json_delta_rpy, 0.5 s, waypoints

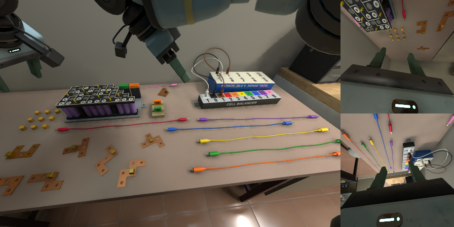R 552 -72 1021, 8 -59 -81, 99 14 0, 59. L 543 326 1026, 26 53 -81, -90 44 0, 60. Base. Camera 238 -9 1169, 71 -8 -70, -10 -99 0

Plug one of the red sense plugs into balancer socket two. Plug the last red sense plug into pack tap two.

{"right": {"position": {"x": -1.1, "y": -4.1, "z": -130.0}, "rotation": {"roll": -0.8, "pitch": 0.1, "yaw": 0.3}}, "left": {"position": {"x": 2.9, "y": -1.4, "z": -129.2}, "rotation": {"roll": 0.7, "pitch": -0.4, "yaw": 0.0}}, "base": {"forward": -0.1, "left": 0.4, "turn_left": 0.0}}
